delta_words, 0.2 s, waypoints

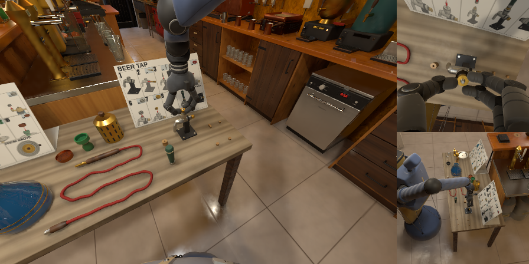R -65 399 527, 0 100 0, 82 0 58, 12, tips 0 -21 159, 15 17 160, -15 9 160. Head 2 45. Camera 540, 0 71 71, 100 0 0

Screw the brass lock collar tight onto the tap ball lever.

R left 1 cw 26 close 12t500504499i500496498m500499500
